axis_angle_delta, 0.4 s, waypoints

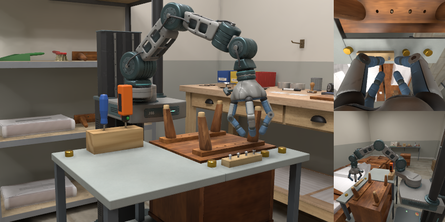R 689 47 96, 19 1 -98, 70 70 14, 40, tips 0 -30 157, 31 0 158, 0 29 158, -31 0 158. Base. Camera 1450 -780 321, -82 55 -15, 55 83 0

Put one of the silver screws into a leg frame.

position: 0.9 0.0 -2.2; rotation: -0.08 1.00 0.00 10.0; gripper: 2.3; thumb: 0.0 1.0 -0.1; index: -1.3 0.0 -0.2; middle: 0.0 -1.3 -0.3; ring: 1.3 0.0 -0.2
base: 0.0 0.0 0.0
